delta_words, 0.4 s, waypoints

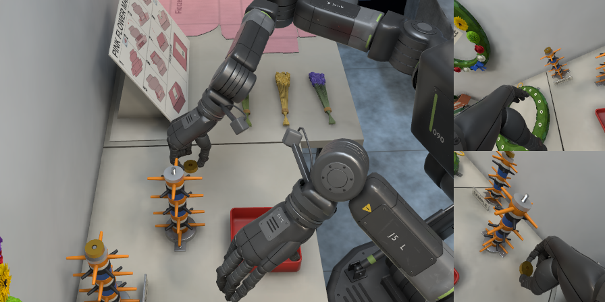R -90 878 812, 0 100 0, -96 0 -29, 16, tips 15 24 124, 15 65 125, 7 44 66, -10 40 59, -21 40 53. L 42 734 463, 0 100 0, 93 0 37, 96, tips 15 12 123, 21 -106 124, 4 -106 125, -13 -107 122, -28 -104 102. Camera 973, -1 72 70, 100 1 0

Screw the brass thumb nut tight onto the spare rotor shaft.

R left 7 up 55 near 2 ccw 17 close 15t501511498i502489497m500500497r500501497l500501498 L right 0
